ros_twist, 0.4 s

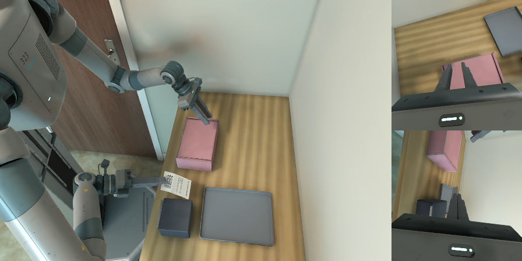R 395 -178 937, 93 12 -35, 36 -9 93, 0. L 597 93 937, 47 -22 -85, -39 -92 2, 30. Base. Camera 513 -639 1794, 3 62 -78, 99 -11 -5

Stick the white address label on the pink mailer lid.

right_twist: {linear: {x: 0.102, y: 0.206, z: -0.005}, angular: {x: -0.03, y: -0.10, z: -0.03}}
right_gripper: {position: 0.000}
left_twist: {linear: {x: 0.000, y: 0.001, z: 0.000}, angular: {x: 0.00, y: 0.00, z: 0.00}}
left_gripper: {position: 0.030}
cmd_vel: {linear: {x: 0.000, y: 0.000}, angular: {z: 0.000}}
